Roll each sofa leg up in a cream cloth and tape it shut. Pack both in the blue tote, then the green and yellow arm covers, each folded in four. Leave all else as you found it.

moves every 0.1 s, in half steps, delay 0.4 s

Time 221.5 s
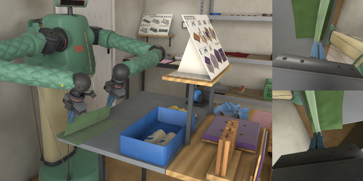C516 R424622535469592523575539447002e316550530 L463622591468592523425461554002e534563694

R510532494502500506500 L510532494
R506524496 L506526496
R502512498500500500500 L504512500
hold
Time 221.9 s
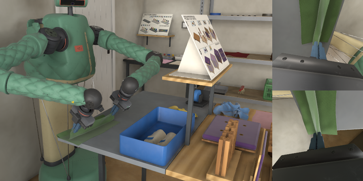C516 R429634532455583533568556452002e330560527 L469634587455583533433444548002e530573691

hold
hold
hold
R502502502 L502502500502500502500
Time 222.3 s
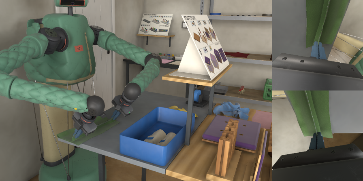C516 R431639530453582533567558453002e334564527 L470639586453582534434442548002e528577690

R504504500502500502512 L502506500502500504511
R504504500 L502504500
R502498500500500502516 L502500500500500500516
R500494500 L502496500
R502492498 L502494500
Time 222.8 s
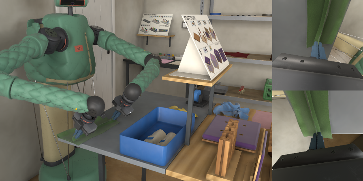C516 R431640530453582533567558453002e334564527 L471639586453581534434442547002e527577690

R510492494498500496500 L508490496498500496500
R516488490496500492500 L516488490496500494500
R520480488492500490500 L522480486492500490500
R522470486488500486503 L522472486488500486500
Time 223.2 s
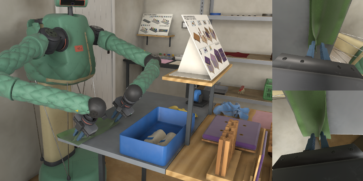C516 R432640530452581534566559453018e335565527 L471640585452581534434441547018e527578689

R524456486488500484500 L522458486488500484500
R520448486488500484500 L520450488488500482500
R512464492492500488500 L512464492492500488500
hold
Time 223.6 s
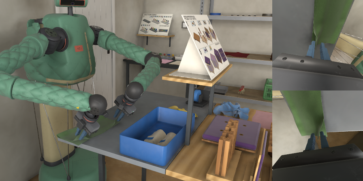C516 R436637527457585530569553451018e336565526 L475637583457585531431447549018e527574689

L500498502
R500498502
hold
hold
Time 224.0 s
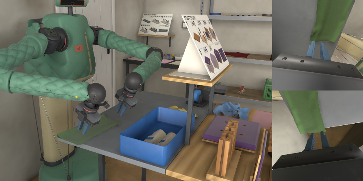C516 R439630524466591525574542448021e333561526 L479630580466591525426458553018e530566689

hold
hold
R500488500502510500503 L502482504492498502500
R500478496504520502506 L504468508486494504500
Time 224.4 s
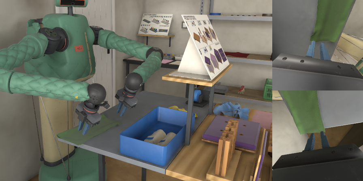C516 R439630524466591525574542448021e333561526 L479630580466590525426457553018e530566689

R498474494504524502500 L506462516482494504500
R494474496506526500503 L504462522482496504500
R488476494508526500500 L504464526482494506500
R484480492508528502503 L504468530480494506500
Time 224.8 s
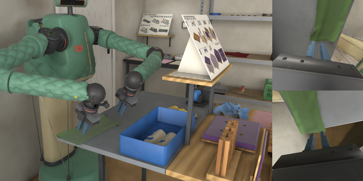C516 R439629524467590527571543445024e333561526 L479628580465591521426459553018e531566690

R480484492506530502500 L504472538480494506500
R476488494506530500504 L503472542478494506500
R472492496508532500500 L505476544478492506500
R472496496508532502503 L505478546478492506500
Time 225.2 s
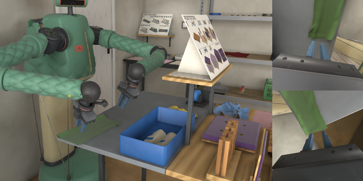C516 R438624522472588538559547434033e330559527 L480620585461592507425464555018e537565701

R472500498508532502500 L505482546478494506500
R472504500508534500503 L505486548478494508500
R472508502510536500500 L505486550476492508500
R472510504510534502504 L505488552476492506500
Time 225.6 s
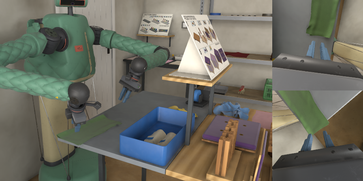C516 R433622520482586548542551425040e323555528 L481615593458590490423471557018e544568717

R474510504508534502500 L505490552476494506500
R476514506508534500503 L505492554476494508500
R478518508508536500500 L505494554476492508500
R480520510508536502504 L505494552476492506500
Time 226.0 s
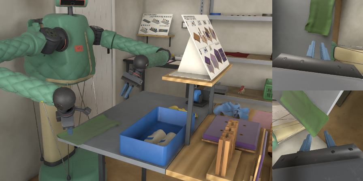C516 R427624520494582557521557420047e314550531 L483612604455585472421477557018e549573736

R484520512508534502500 L505496550476494506500e493532584
R486522512508534500503 L507500552476494508500e489530586
R492522516508532500500 L509500550476492508500e483536586
R494520516508532500503 L507500550478492506500
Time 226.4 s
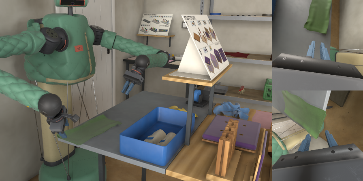C516 R422628521509578562499562421054e307544534 L484611615453576455419484556018e550580757

R498524518508532500500 L507502550478494506500
R500522518508532502503 L507502546478494506500
R504520518508530502500 L507506544478494506500
R506520518506528500504 L507506544480494506500
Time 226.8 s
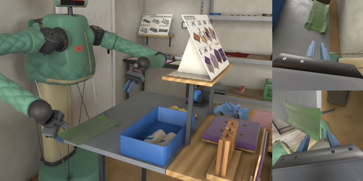C516 R420634524524575562480566428060e302539536 L486611625453564440417490554018e547587777

R508516516502518500500 L509504540480494506500
R506516518502508500503 L507506540480494504500
R506516518 L510508538482494504500
R506512516 L508506530486496504500
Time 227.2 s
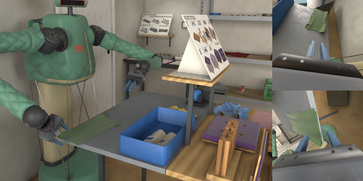C516 R420639527537571560463570439067e299536538 L488613635454552428414495551018e541593796

R504506510 L504504520490498504500
L500500508
L500498502500500500500
R500496502
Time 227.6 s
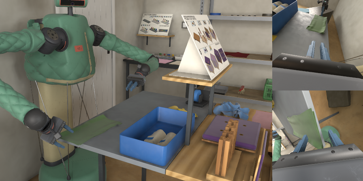C516 R421643530541570558459571442070e299536538 L490614643456540420412499548018e535598810

hold
hold
hold
hold
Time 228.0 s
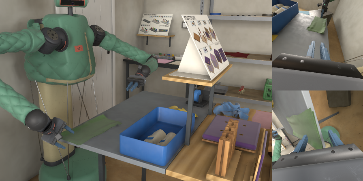C516 R422644531541570558459571442070e299537538 L490615644456538419412500547018e532599814

hold
R498496502
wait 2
R500496504
R500500502
R502506500500498500500
R502512498500496500496
R502516498498494500500
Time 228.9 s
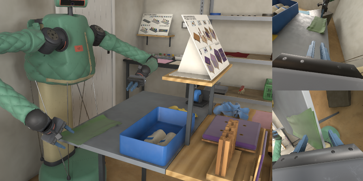C516 R422644531541570558460571442070e299537538 L490615645456538419412500547018e532599814

R502516500
R500516502
R498512502500500500496
R498502498
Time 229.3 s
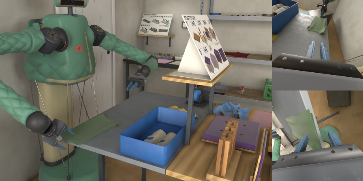C516 R422646530539570559461571441066e301539537 L490615645456538419412500547018e532599814

R496494496500500500492
R496492496
R496494498500500500490
R496490500
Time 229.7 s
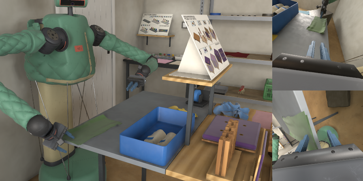C516 R422650530539571559462571441062e302541536 L490615645456538419412500547018e532599814

R496496500498500502500
hold
hold
hold
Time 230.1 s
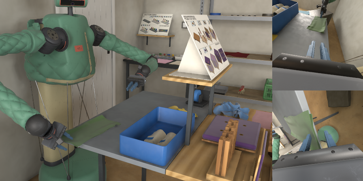C516 R422648529539570560462571441045e302541536 L490615645456538419412500547018e532599814

R500492504500500500487
R502486506500500500475
R502484508
R502486508498500500483
R502482506
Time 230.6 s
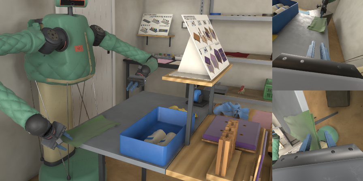C516 R422648529538571559461571441045e302540536 L490615645456538419412500547018e532599814

R502480504500500500495
R502482504
R500488504
R500490502
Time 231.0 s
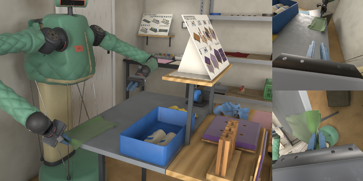C516 R422646530539571559461571441008e301539537 L490615645456538419412500547018e532599814

R500492502
R500494502500500500490
hold
hold
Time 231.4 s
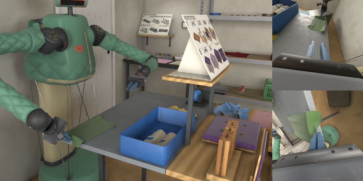C516 R423643530538571559461571441003e300538537 L490615645456538419412500547018e532599814

R502484508496500502500
R504468512492502504500
R508450518486502510500
R514438526480500514500e488492506
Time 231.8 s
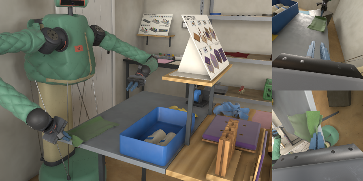C516 R423642530538571559461571441003e300538537 L490615645456538419412500547018e532599814

R520430532476500516500
R524428536474500518500
R525434544472498520500
R531436550470498520500
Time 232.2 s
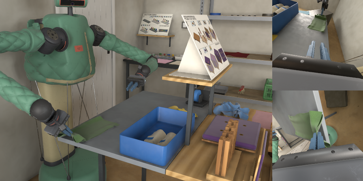C516 R424635533535577553457564436003e298535538 L490615645456538419412500547018e532599814

R535444554470500520500
R537454556470500520500
R539466563470500522500
R539478565470500522500
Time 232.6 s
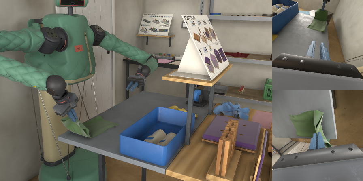C516 R430621541523590536451543424003e297533539 L490615645456538419412500547018e532599814

R539490563470500520500
R537502558470500520500
R533516556470500522500e624586472
R531524552470500522500
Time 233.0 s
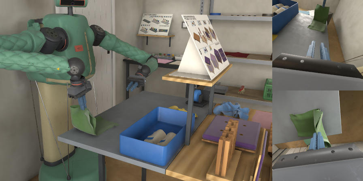C516 R438612554509599514446516418003e306542534 L490615645456538419412500547018e532599814

R527526546472500518500
R522528538476500516500
R512516524486500510500
hold
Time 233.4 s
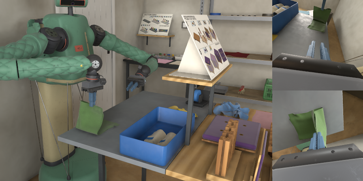C516 R446614566494599491445489417003e328559527 L490615644456538419412500548018e532599814

hold
hold
hold
hold
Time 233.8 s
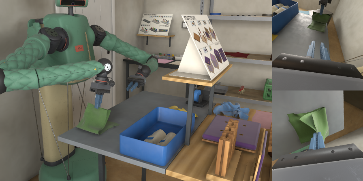C516 R450619572485596477447472420003e347571526 L490615644456538419412500548018e532599814

R500498502
R500500502
hold
hold
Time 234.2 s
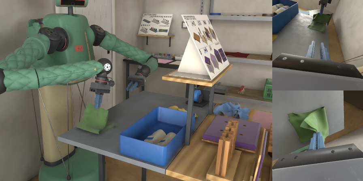C516 R450619572485596477447473420003e347571526 L490615645456538419412500547018e532599814

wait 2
R500498504498500502500
R508502510490500506500e544510499
R518508514480500512500e576508495
R520510516480500514500e582502495
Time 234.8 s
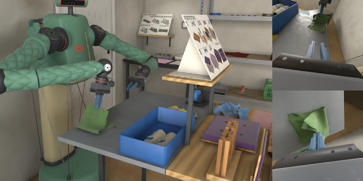C516 R450620572485596478447473420003e347572526 L490615645456538419412500547018e532599814

R518508514482500512500e572492495
R512506512484500510500e568468493
R512506514484500510500e576448491
R514508514484500512500e586436493
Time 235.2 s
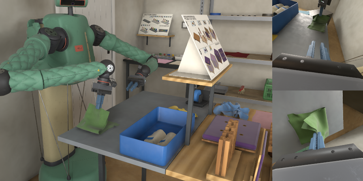C516 R452621573481594471448465422003e355572525 L490615645456538419412500547018e532599814

R516512512482500514500e596436499
R516512512480500514500e600438505
R516514512478500514500e604436509
R512512510480500512500e598442515
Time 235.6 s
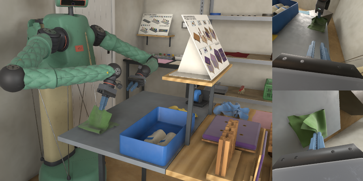C516 R456623576473587459452451427003e369566524 L490615644456538419412500548018e532599814

R508508510486500510500e580456517
R504504508492500506500e552476513
hold
hold
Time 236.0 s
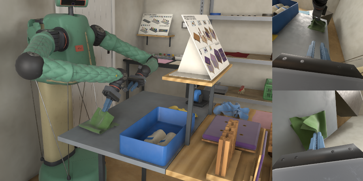C516 R459627578465577447458436436003e389551525 L490615645456538419412500547018e532599814

R498498500500500500500
hold
hold
hold
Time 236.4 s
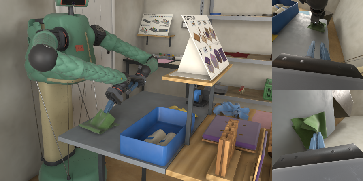C516 R461629579461571441461429441003e400545527 L490615645456538419412500548018e532598814

hold
hold
hold
hold
R502500496e510494502
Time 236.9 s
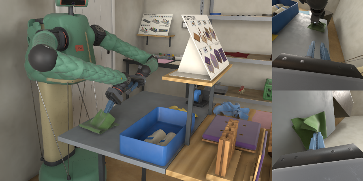C516 R461629579461571441461429441003e400545527 L490615645456538419412500547018e532598814

R506504490e516484504
R504508490e516484504
R500512494e516488502
R492514502500500498500e512492504
R484510510502500498500e510486502 Le500504492
R478506516504500498500e508480502
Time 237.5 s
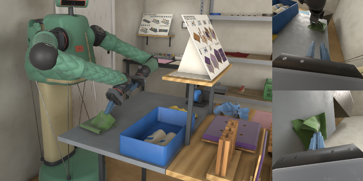C516 R461630577461571441461429441003e401543527 L490615645456538419412500548018e532599814

R474504520504500498500e506486502
R474506520504500498500
R476508518504500498500
R482510512504500496500
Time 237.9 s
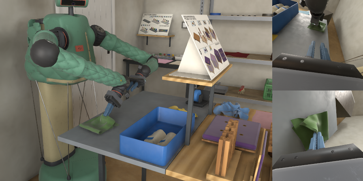C516 R459633578462572442460430440003e402540527 L490615645456538419412500548018e532599814

R490508508
R496504504502500500500
R498500502502500500500
R498498502
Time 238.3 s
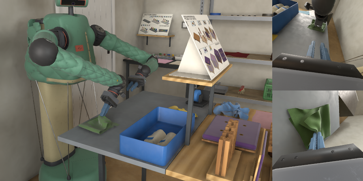C516 R454635582463574444459433438003e401539527 L490615645456538419412500547018e532599814

hold
hold
hold
R506498500498500502500
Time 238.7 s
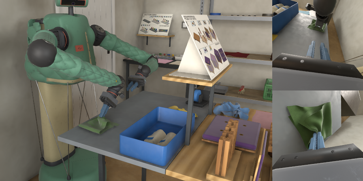C516 R454636582464576445459435437003e399540527 L490615645456538419412500547018e532599814

R512500498496500502500
R516502498496500502500
R512504500496500502500
R508504502496500502500
R504504502496500502511
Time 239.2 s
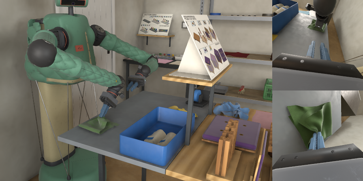C516 R454636582464575445459434437003e400540527 L490615645456538419412500547018e532599814

hold
R500500502498500500515
R500498504
R500496506
